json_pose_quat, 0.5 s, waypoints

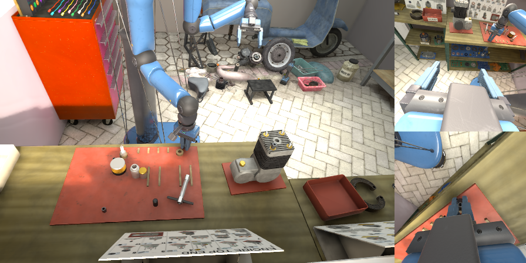R 347 -354 25, 0 0 -100, 100 0 0, 12. L 408 189 278, 33 -77 -54, -92 -39 0, 94. Base. Camera 612 -946 803, -24 65 -72, 90 43 8
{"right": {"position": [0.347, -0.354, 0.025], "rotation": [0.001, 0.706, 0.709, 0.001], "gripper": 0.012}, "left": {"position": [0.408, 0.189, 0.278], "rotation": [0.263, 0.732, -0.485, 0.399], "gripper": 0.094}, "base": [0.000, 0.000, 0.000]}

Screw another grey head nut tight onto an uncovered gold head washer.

{"right": {"position": [0.362, -0.354, 0.067], "rotation": [0.001, 0.678, 0.735, 0.002], "gripper": 0.000}}
